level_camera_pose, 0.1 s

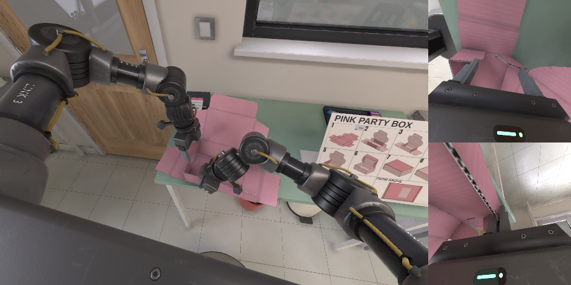R -48 634 302, -48 86 16, -32 0 -95, 3. L -84 592 422, 10 99 0, 35 -3 94, 86. Base. Camera 1533, 0 80 60, 100 0 0
R488659325452586516468500405003 L479648355510599500535497594086 B500500500

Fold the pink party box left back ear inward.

R489659326453587517466500406000 L478649353508600497535500594085
